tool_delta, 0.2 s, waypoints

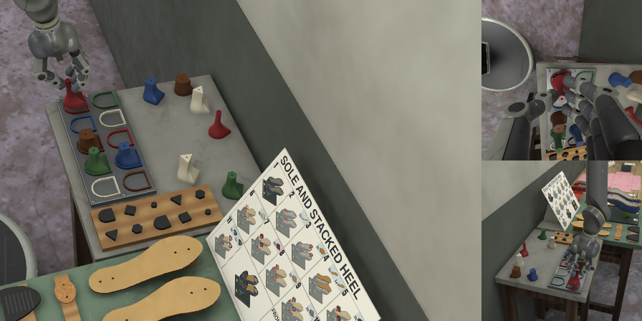R -265 1327 1413, 19 98 7, 91 -20 36, 9, tips 0 -18 176, 30 11 177, 0 15 179, -30 10 177. Base. Camera 1437, 9 74 67, 99 -12 0

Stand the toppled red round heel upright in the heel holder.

R502500506500500501491t500506498i500499500m500492497r500500500 B500500500
